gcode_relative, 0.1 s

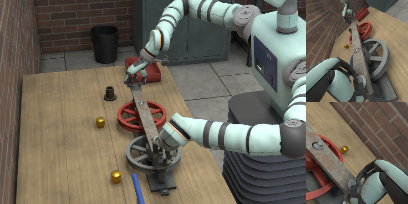R 517 -222 96, -1 0 -100, 100 5 -1, 7, tips 16 26 90, 15 53 92, 6 37 55. L 518 224 96, 0 1 -100, -37 93 1, 7, tips 16 -26 90, 15 -53 92, 6 -37 54. Base. Camera 767 1247 970, -18 -83 -53, -98 21 0

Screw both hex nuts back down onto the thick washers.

T1 G91 G1 X0.0 Y0.0 Z0.0 A0.2 B-0.2 C-12.2 S0.0
T1 M100 (thumb) 0.2 -1.1 0.9
T1 M100 (index) 0.3 1.0 1.0
T1 M100 (middle) 0.0 1.0 -0.4
T2 G91 G1 X0.3 Y-0.4 Z-0.1 A0.2 B0.1 C-11.9 S0.0
